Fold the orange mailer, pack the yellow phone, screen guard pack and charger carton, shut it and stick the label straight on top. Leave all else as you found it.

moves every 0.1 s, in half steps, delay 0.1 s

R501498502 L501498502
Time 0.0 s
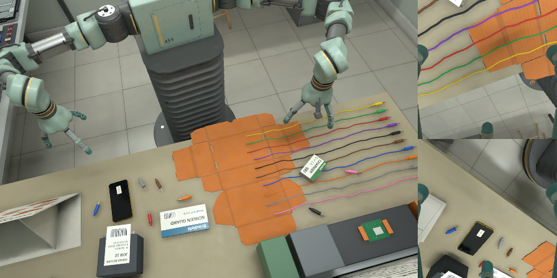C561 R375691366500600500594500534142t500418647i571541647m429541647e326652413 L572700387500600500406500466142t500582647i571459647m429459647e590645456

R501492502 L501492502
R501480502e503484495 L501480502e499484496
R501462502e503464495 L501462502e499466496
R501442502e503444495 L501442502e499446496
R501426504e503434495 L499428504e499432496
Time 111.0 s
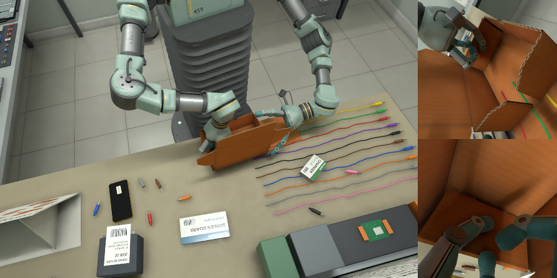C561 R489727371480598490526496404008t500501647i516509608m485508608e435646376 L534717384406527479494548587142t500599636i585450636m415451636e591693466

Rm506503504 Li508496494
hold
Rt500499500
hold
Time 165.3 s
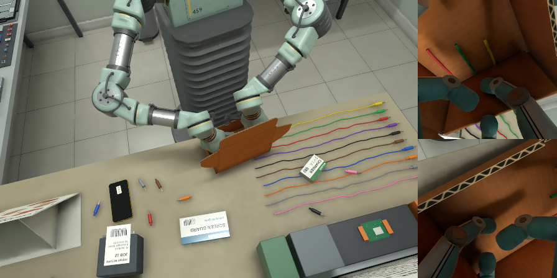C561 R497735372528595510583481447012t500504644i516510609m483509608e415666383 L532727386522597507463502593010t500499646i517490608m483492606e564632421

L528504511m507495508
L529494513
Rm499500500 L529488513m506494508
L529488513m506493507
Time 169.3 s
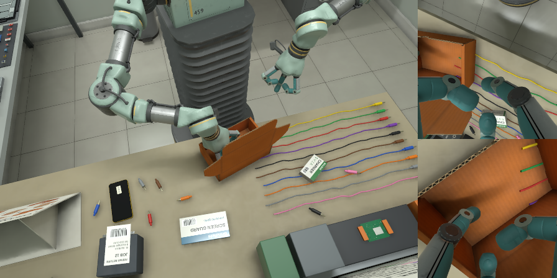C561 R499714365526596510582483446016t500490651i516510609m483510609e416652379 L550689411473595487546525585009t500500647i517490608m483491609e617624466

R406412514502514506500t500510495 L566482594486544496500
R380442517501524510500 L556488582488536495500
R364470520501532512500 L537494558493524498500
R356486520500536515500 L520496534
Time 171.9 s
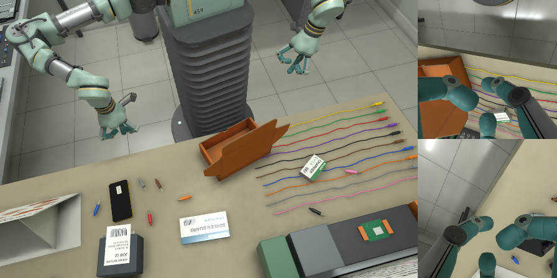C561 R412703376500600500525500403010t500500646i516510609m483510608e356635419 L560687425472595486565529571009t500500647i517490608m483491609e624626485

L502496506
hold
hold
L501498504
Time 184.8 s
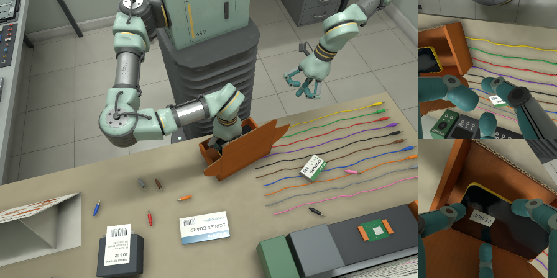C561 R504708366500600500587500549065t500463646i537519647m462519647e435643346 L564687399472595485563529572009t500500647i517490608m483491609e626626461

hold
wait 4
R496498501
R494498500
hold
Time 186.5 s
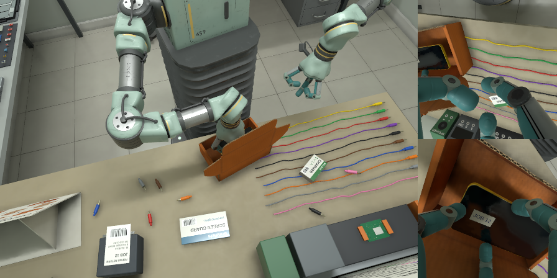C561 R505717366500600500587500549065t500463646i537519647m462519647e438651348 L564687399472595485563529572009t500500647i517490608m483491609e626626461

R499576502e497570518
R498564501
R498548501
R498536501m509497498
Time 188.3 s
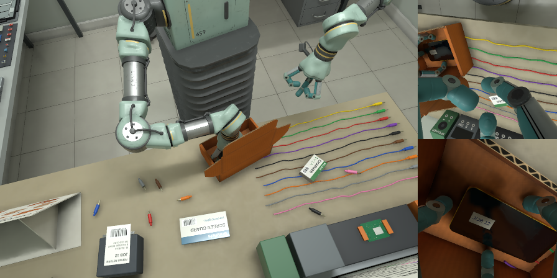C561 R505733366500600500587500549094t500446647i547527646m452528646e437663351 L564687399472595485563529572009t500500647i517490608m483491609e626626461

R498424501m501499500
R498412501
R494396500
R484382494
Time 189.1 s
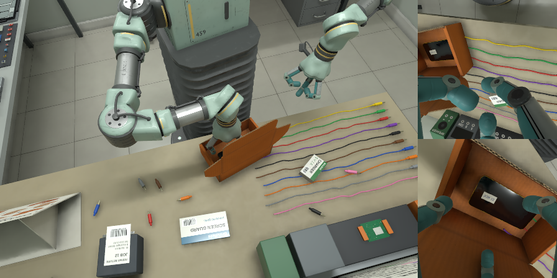C561 R501708364500600500588500548093t500446647i547527646m452528646e433643346 L564687399472595485563529572009t500500647i517490608m483491609e626626461

R369476433500520500500e363488524
R364486432501520502500
R364490430501520502500
R366492430501520502500
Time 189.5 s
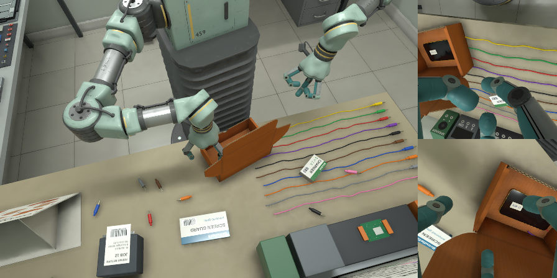C561 R483702355501600500592500540093t500446647i547527646m452528646e412639349 L563687399472595485563529572009t500500647i517490608m483491609e626626461

R374492421500520500500
R387494409500520500500
R421498389500520500500
R458502375500518500500
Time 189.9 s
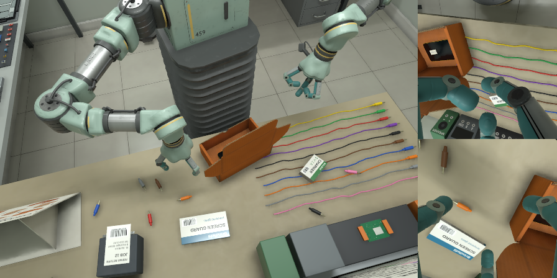C561 R462701342500600500596499529093t500446647i547527646m452528646e392638358 L563687399473595485563529572009t500500647i517490608m483491609e626626461

R494504369498518501500
R516504373498516501500
R525504389498516501500
R525502412498512501500
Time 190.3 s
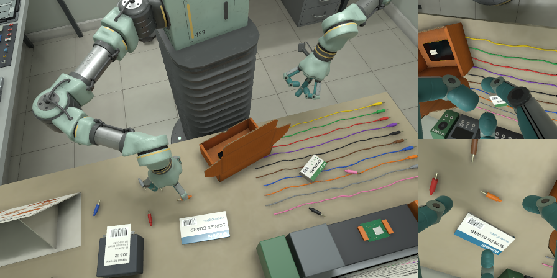C561 R459702322500600501598499520093t500446647i547527646m452528646e398639355 L563687399473595485563529572009t500500647i517490608m483491609e625626461

R517500443
R510498470498504501500
R503498489
R501498498
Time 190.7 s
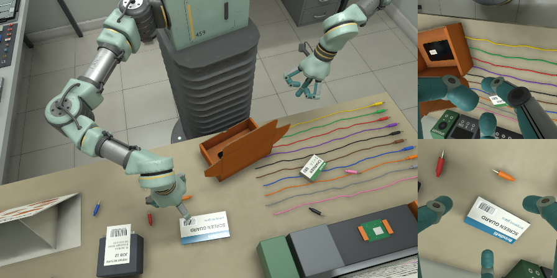C561 R462703313500600501599500516093t500446647i547527646m452528646e403640352 L564687399473595485563529572009t500500647i517490608m483491609e626626461

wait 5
R501496502
hold
hold
R510514491t500495500i503502500m497502500
R519532480t500489500i509505500m492505500
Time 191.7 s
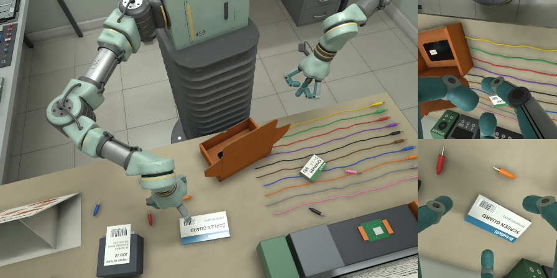C561 R462703312500600500599500515093t500446647i547527646m452528646e404640352 L563687399473595485563529572009t500500647i517490608m483491609e626626461

R530554467500502500500t500490500
R537568456m494503500
R542582449
R544592448
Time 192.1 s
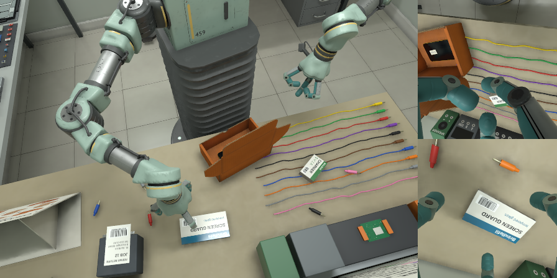C561 R466709308500600501599500515112t500436647i555532647m445532646e409644351 L563687399473595485563529572009t500500647i517490608m483491609e626626461

R537594456
R529592465
R519582478
R511570488
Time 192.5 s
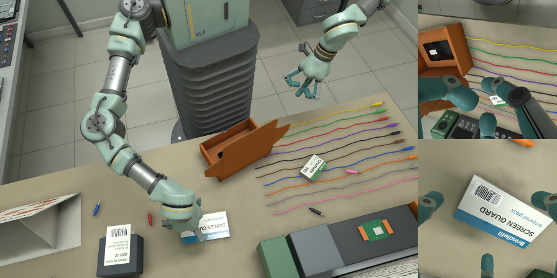C561 R472723300500600501599500514113t500435647i556532646m444532646e421652349 L564687399473595485563529572009t500500647i517490608m483491609e626626461

R505556496
R500544500
R499530502
hold
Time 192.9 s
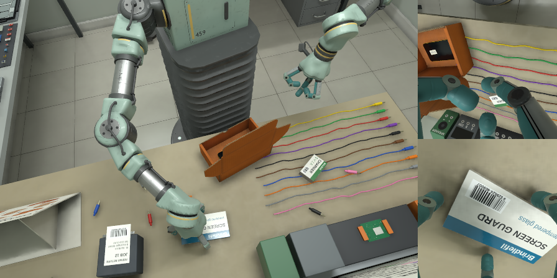C561 R473734299500600501599500515113t500435647i556532646m444532646e427659350 L564687399473595485563529572009t500500647i517490608m483491609e626626461

R499504502
hold
hold
Rt500506500i496498500m505497500
Rt500514500i489494500m511494500
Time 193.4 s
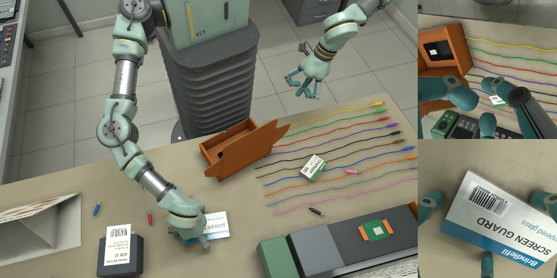C561 R473735299500600500599500514113t500435647i556532646m444532646e427659350 L564687399473595485563529572009t500500647i517490608m483491609e626626461

Rm512494500
Rt500509500i489494500m510494500
Rt500496500i498499500m502499500
Rt500497500i494497500m506497500
Rt500501500i489494500m511494500
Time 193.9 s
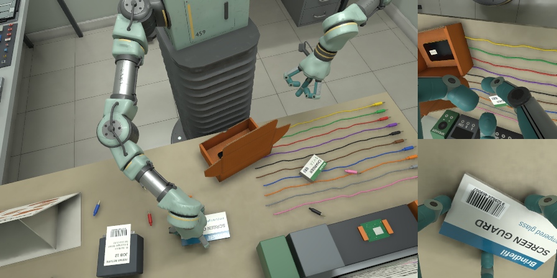C561 R473735299500600500599500515097t500443647i550528646m452527646e427659350 L564687399473595485563529572009t500500647i517490608m483491609e626626461

Rt500504500
Rt500507500i487493500m513493500
Ri487494500
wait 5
R497498503
hold
Rm513495499
hold
hold
R497496503
R497492503
R497488503
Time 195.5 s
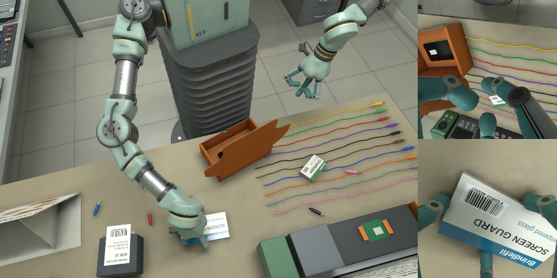C561 R473735299500600500599500514094t500444647i548526646m453526646e427659350 L564687399472595485563529572009t500500647i517490608m483491609e626626461

R499480502
R499470502
R499460502
R499446502
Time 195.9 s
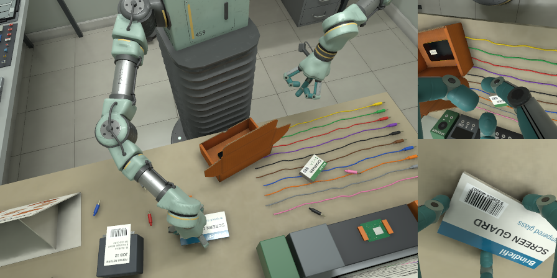C561 R473732299500600500599500514094t500444647i548526646m453526646e426657350 L564687399473595485563529572009t500500647i517490608m483491609e626626461

R499432502
R495416504i487496499
R488404508
R467398516500496500500
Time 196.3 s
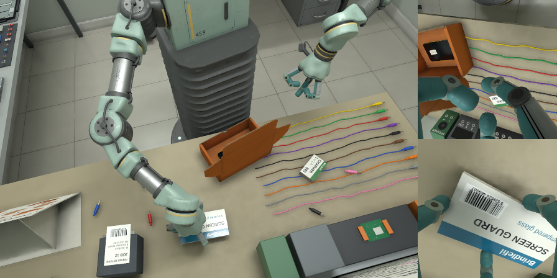C561 R473725299500600500599500514094t500444647i548526646m453526646e424654349 L564687399473595485563529572009t500500647i517490608m483491609e626626461

R445404526500492500500
R418428540500488500500
R401456555500484500500
R398478573500482500500
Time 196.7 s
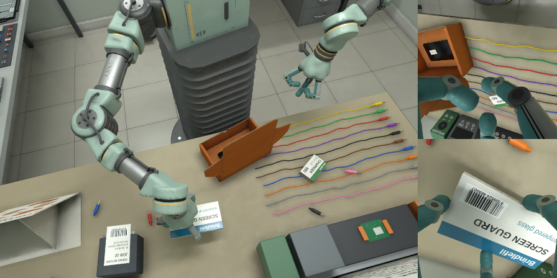C561 R467711302500600500598500517094t500444647i548526646m453526646e414646349 L564687399472595485563529572009t500500647i517490608m483491609e626626461

R405490589502482499500
R417496605502482499500
R433496615502482499500
R449498622502480499500m514496499
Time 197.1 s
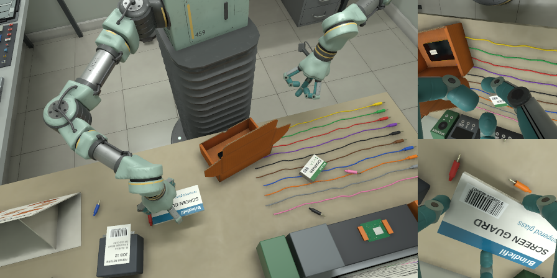C561 R451708315500600499596500527094t500444647i548526646m453526646e392644358 L563687399473595485563529572009t500500647i517490608m483491609e626626461

R468498628502480501500
R500498625502480501500
R533498617502482501500
R570498601500482500500
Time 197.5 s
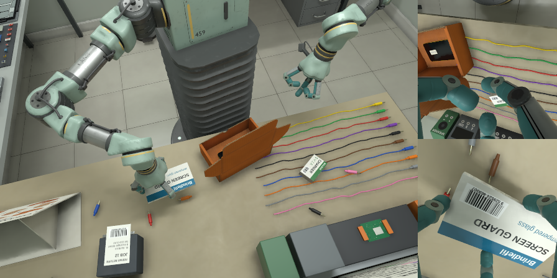C561 R447708331500600500593500536094t500444647i548526646m453526646e384643363 L563687399473595485563529572009t500500647i517490608m483491609e626626461

R596498583500482500500
R613496568500482500500
R619496560502484499500
R620496557502488499500
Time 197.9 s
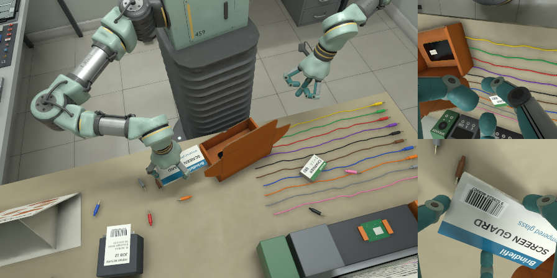C561 R461708346500600500589500545094t500444647i548526646m453526646e394645357 L563687399473595486563529572009t500500647i517490608m483491609e626626461

R620498557
R620496557
R620496557
R616496557
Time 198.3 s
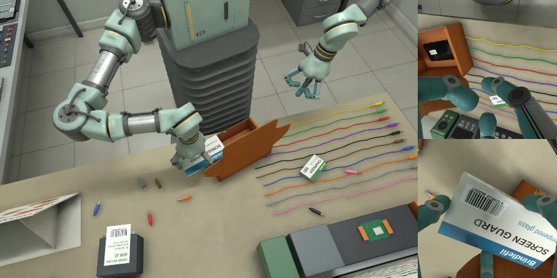C561 R477708352500600500587500549094t500444647i548526646m453526646e407645352 L563687399473595486563529572009t500500647i517490608m483491609e625626461

R611496554
R599498549
R587498544
R571498538
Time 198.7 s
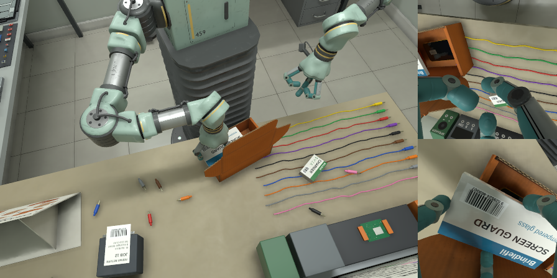C561 R496708361500600500587500549094t500444647i548526646m453526646e429644347 L564687399473595485563529572009t500500647i517490608m483491609e626626461

R556496530
R535496521
hold
R506498507
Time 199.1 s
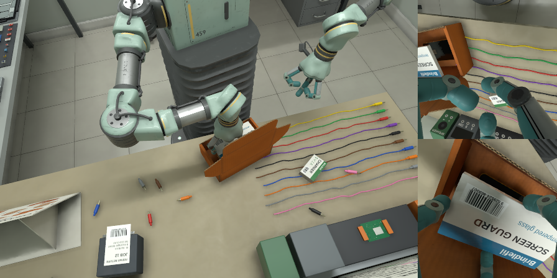C561 R505708365500600500587500549094t500444647i548526646m453526646e437644346 L564687399472595485563529572009t500500647i517490608m483491609e626626461

hold
hold
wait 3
R496498499
hold
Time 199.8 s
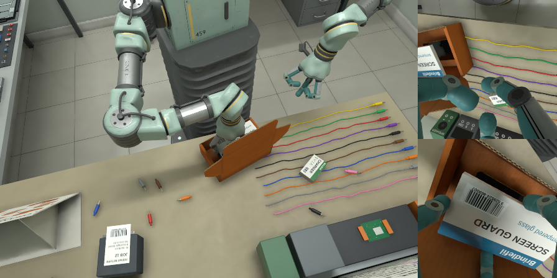C561 R505708365500600500587500549094t500444647i548526646m453526646e438644346 L564687399472595485563529572009t500500647i517490608m483491609e626626461

hold
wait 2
R498512501i486496499
R499530502
R497554503
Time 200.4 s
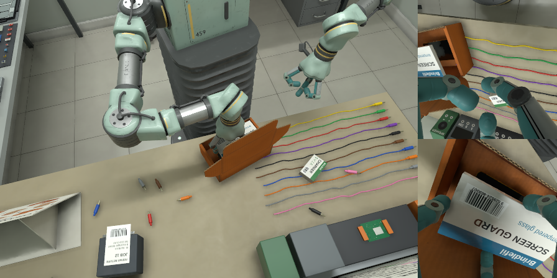C561 R505709365500600500587500549094t500444647i548527646m453526646e437644346 L564687399472595485563529572009t500500647i517490608m483491609e626626461

R497570503
R496580501
R498580501
R498572501e499566517
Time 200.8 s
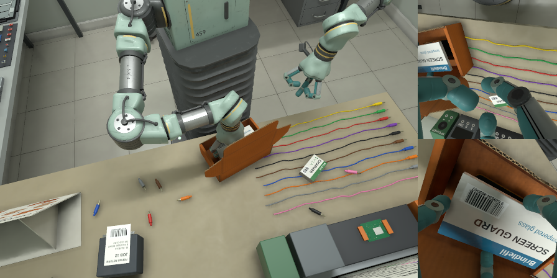C561 R505718365500600501587500549094t500444647i548527646m453526646e437651347 L564687399472595485563529572009t500500647i517490608m483491609e626626461

R498562501
R499548502
R498536501t500504500i490497500m510497500
Rt500501500i496499500m503499500
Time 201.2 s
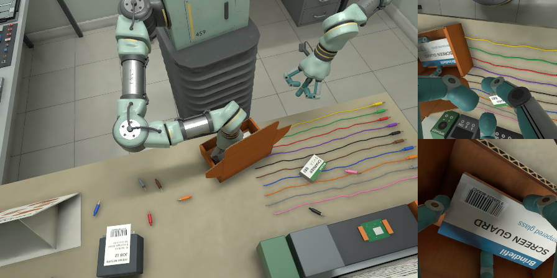C561 R505729365500600500587500549094t500444647i548527646m453526646e437661350 L564687399472595485563529572009t500500647i517490608m483491609e626626461

R498510501t500499500i501500500m499500500
Rt500498500i502501500m498501500
Rt500496500i503502500m498502500
Rt500495500i503502500m497502500
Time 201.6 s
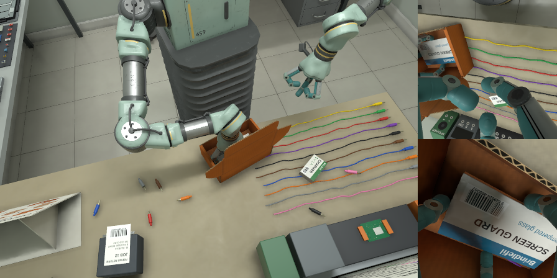C561 R505731365500600500587500549098t500442647i551528646m451527646e437662350 L564687399472595485563529572009t500500647i517490608m483491609e626626461

Rt500497500i503503500m495504500
Ri502502500m494504500
Rm495504500
hold
Rm496503499
Rt500499500i501501500
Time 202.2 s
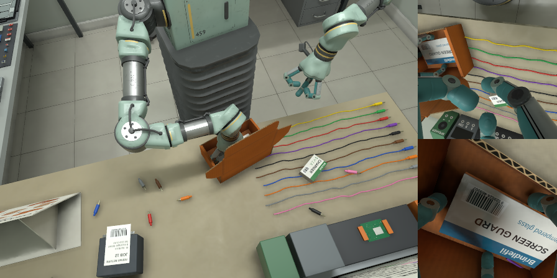C561 R505731365500600500587500549106t500439647i552530647m447531647e437662350 L564687399472595485563529572009t500500647i517490608m483491609e626626461

Rm496502499
hold
Ri501501500
hold
Rt500499499m496501499
Ri502501500
Lt500512504i503498511m497498510
Lt500539509i517490531m483490531
Rm496502499 Lt500560506i540477538m460476538
Lt500564498i549472527m451472527
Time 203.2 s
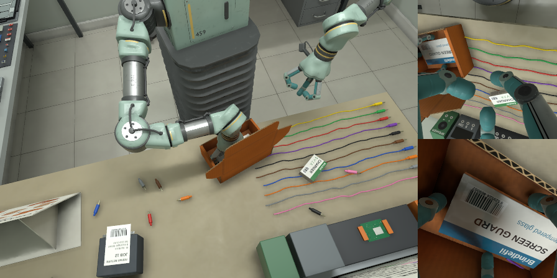C561 R505731365500600500587500549106t500439646i553531647m447531647e437662350 L564687399472595485563529572037t500523654i524486629m476486629e626626461

Lt500543493i536479510m464479510
Rt500498500i503501499m495502499 Lt500526492i521488499m479488499
Lm492495498
hold
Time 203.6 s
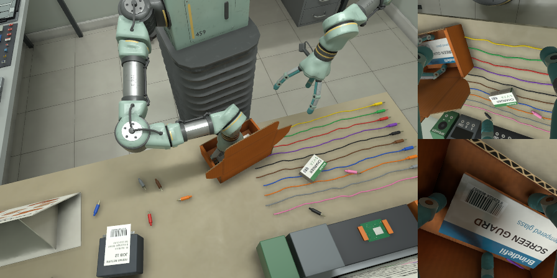C561 R505731365500600500587500549106t500439646i552531647m447531647e437662350 L564687399472595485563529572142t500578648i568461647m431460647e626626461

R498492501 L498498499t500496499i497502499m503501499
R498474501t500499500 L504504486503500495500t500486500i490506500m510506500
R498452501 L512512468504502491500i490506500m510506500
R499434502i504501499 L522522446508504485500t500490500i490506500m510506500
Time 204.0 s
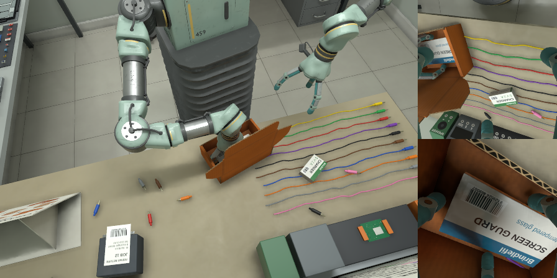C561 R505729365500600500587500549107t500437646i552531647m446531646e437661350 L564688397474596486564528572126t500570647i562464647m438464647e625626459

R499420502t500501500m496501499 L529532427509504481500t500495500i490505500m509505500
R497400503 L537540411512504476500t500496500i490505500m509505500
R492380500i504501500m497500500 L543544401513506471500t500496500i490506500m510506500
R476368496i500500501 L544544400513506471500t500494500i496502500m509505500
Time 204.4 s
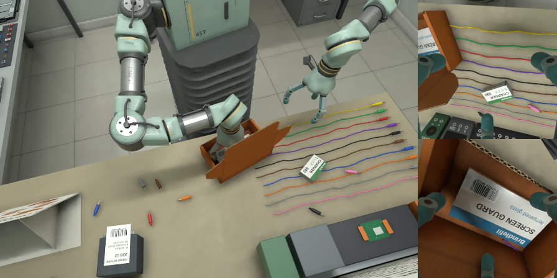C561 R505718365500600500587500549110t500438646i555531646m444532646e437654348 L569693387482598491567519572108t500564647i552470647m447469647e623626450

R454368490501502498500i498499500m501499500e449406489 L542540405513506473500t500493500i496502500m504502500
R420388483506510492500i497499500m503499500 L535534419510504476500t500492500i497502500m503502500
R390412477511520487500 L527528434509504481500t500501500i495503500m505503500
R367438471513526482500m503499500 L517518458506502486500t500489499i480512497m521512497
